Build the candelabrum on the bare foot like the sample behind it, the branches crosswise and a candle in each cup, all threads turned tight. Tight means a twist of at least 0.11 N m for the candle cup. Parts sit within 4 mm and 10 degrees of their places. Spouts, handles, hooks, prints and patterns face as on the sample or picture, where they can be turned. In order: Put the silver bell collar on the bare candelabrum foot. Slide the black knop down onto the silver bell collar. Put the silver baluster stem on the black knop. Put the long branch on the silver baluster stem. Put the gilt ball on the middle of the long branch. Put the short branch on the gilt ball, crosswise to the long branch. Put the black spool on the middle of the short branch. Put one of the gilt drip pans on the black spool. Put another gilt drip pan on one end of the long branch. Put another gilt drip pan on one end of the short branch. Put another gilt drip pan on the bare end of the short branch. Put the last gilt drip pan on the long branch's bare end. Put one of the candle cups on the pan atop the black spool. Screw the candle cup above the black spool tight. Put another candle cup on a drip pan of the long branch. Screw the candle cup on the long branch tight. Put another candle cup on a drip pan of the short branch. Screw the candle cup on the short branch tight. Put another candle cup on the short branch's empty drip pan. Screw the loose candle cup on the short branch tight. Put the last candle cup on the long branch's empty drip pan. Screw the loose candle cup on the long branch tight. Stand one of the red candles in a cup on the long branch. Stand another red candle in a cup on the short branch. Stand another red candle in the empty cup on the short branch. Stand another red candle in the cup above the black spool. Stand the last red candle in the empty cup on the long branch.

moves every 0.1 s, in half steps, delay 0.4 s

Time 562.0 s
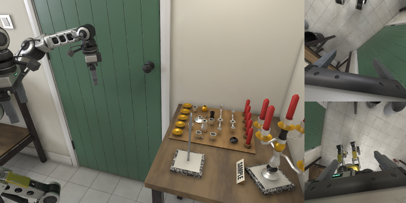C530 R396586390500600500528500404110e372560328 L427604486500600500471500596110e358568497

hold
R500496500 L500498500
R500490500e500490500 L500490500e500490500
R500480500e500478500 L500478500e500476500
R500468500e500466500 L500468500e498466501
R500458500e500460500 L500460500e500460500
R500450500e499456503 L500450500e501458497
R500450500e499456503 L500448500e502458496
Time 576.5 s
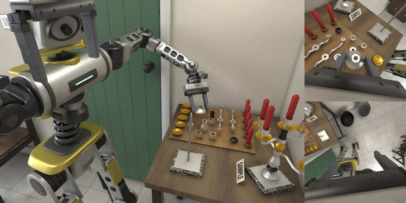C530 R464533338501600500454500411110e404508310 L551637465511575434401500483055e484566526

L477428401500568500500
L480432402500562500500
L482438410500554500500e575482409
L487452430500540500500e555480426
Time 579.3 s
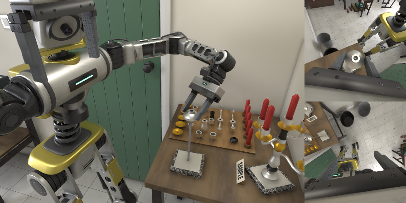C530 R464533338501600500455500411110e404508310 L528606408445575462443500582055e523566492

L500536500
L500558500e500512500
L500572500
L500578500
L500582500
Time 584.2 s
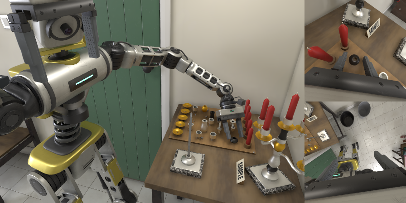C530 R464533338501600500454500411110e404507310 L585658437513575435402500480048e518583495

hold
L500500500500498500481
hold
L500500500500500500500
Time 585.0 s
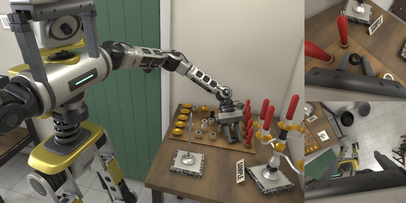C530 R464533338501600500455500411110e404507310 L585662437514575435402500479035e518585494

L494486499
L488468496500502500500
L472448489500506500500
L456436482500510500500
L440422476498518501500
L430414470498526501500
L427410470500532500500
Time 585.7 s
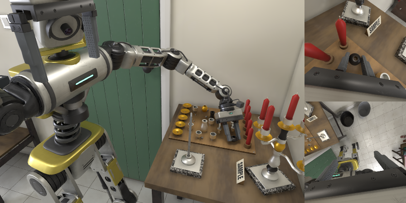C530 R464533338501600500455500411110e404507310 L584658436514575435402500480035e517583496

L425410469500534500500
L425410469499534503500
L425410469499534503500
L423410470500534500500
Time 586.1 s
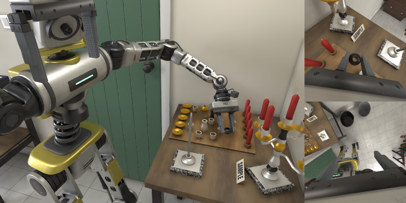C530 R464533338501600500454500411110e404507310 L572643432506574433400500492035e513575505

Re501500502 L426412471500534500500e498476504
L429418473498530501500
L438426475498526501500
L451444481501518502500
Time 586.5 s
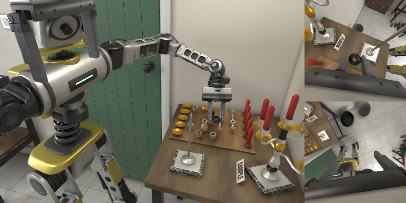C530 R464533338501600500454500411110e404507310 L556623425489574434401500516035e509569509

L468460487501512502500
L480474491498508501500
L487484494
hold
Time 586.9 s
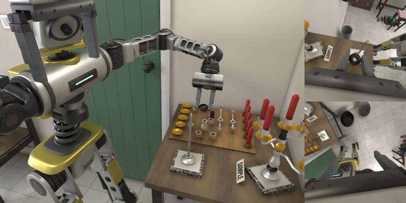C530 R464533338501600500455500411110e404508310 L541606419475574438407500537035e509565510

hold
L500500500
hold
hold
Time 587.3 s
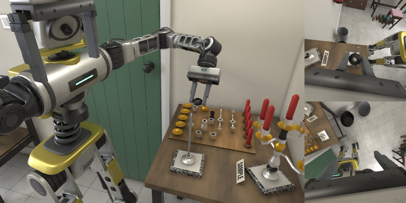C530 R464533338501600500455500411110e404508310 L535599417471574440410500543035e509564509

hold
L494502490
L485502476
L478504464
L475506459
L476508465
L483508476
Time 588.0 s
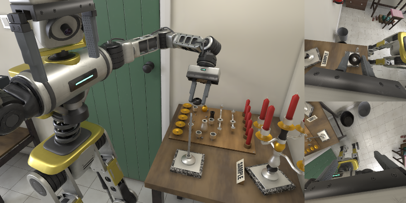C530 R464533338501600500454500411110e404508310 L535599417471574439410500543035e510564509

L493514488
L498522497
L500526500
L501524502
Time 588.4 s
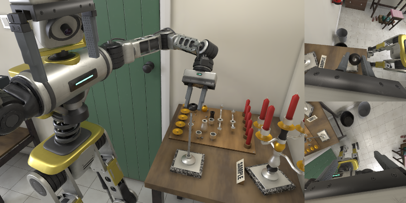C530 R464533338501600500454500411110e404508310 L529601408471574440410500543035e513565506

L501514502502500499500
hold
L502500499
hold
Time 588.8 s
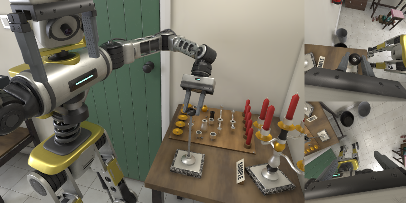C530 R464533338501600500455500411110e404508310 L529605407471574439410500543035e513566505

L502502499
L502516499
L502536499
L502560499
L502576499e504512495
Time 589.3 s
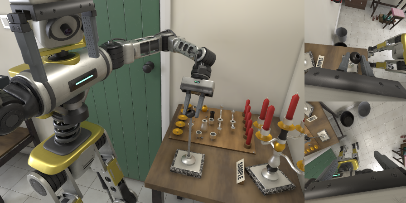C530 R464533338501600500455500411110e404508310 L528606407471575440410500543032e513566505

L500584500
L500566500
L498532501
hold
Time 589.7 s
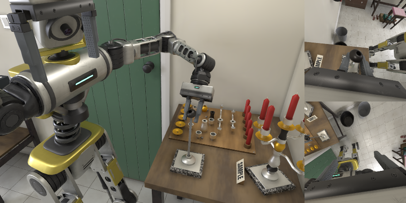C530 R464533338501600500455500411110e404508310 L529614407471575440410500543029e513568505

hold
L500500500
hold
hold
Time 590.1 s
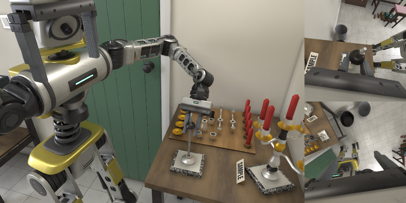C530 R464533338501600500454500411110e404507310 L529627407471575440410500543029e514571504

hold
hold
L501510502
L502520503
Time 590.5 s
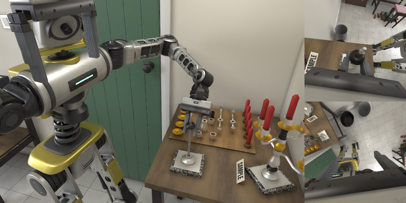C530 R464533338501600500454500411110e404507310 L529627407471575440410500543029e514571504

L502522503
L501518502
L499510503
hold
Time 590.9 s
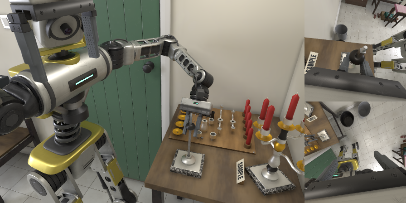C530 R464533338501600500454500411110e404507310 L529628408471575440410500543029e514571504

L500500500
hold
hold
hold
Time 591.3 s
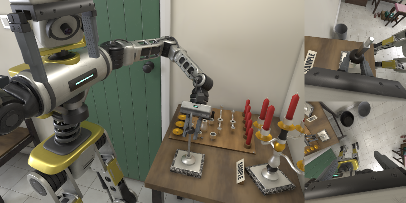C530 R464533338501600500455500411110e404507310 L529631408471575440410500543029e514572504

L501516502
L503534505
L502546508
L502550508
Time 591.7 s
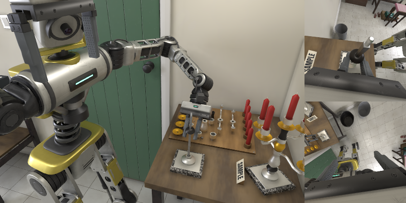C530 R464533338501600500454500411110e404507310 L529631408471575440410500543029e514572504

L504552507
L503552505
L503546505
L501540506
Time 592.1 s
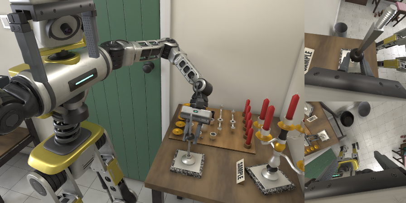C530 R464533338501600500455500411110e404507310 L529639409471575440410500543029e514574503

L501532506
L503526505
L503520505
L504514507
